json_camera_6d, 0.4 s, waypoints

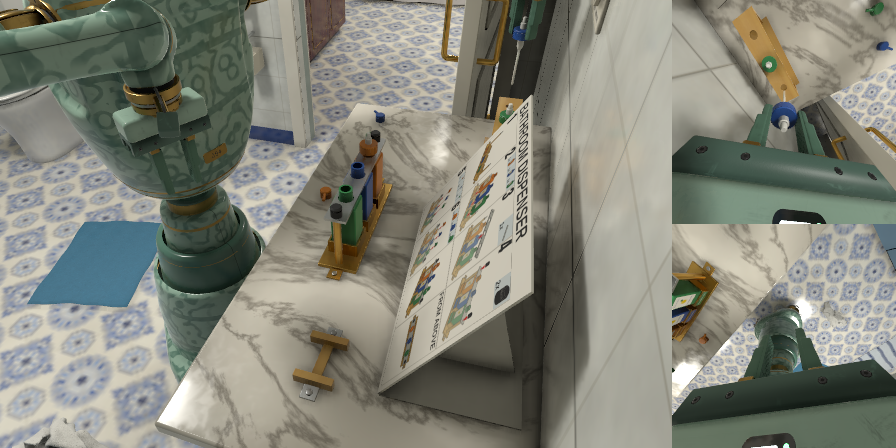R -227 -66 720, 4 75 66, -78 44 -45, 33. L 361 -375 945, 5 75 66, -47 -56 68, 32. Base. Camera 638, -4 -75 -66
{"right": {"position": [-0.227, -0.066, 0.720], "rotation": [0.627, 0.496, -0.601, -0.778, 0.441, -0.448], "gripper": 0.033}, "left": {"position": [0.361, -0.375, 0.945], "rotation": [-0.880, 0.345, -0.327, -0.473, -0.562, 0.679], "gripper": 0.032}, "base": [0.000, 0.000, 0.000]}

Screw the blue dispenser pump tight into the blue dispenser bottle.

{"right": {"position": [-0.227, -0.066, 0.720], "rotation": [0.627, 0.495, -0.601, -0.778, 0.441, -0.448], "gripper": 0.033}, "left": {"position": [0.289, -0.370, 0.883], "rotation": [-0.402, 0.621, -0.673, -0.914, -0.235, 0.330], "gripper": 0.000}, "base": [0.000, 0.000, 0.000]}
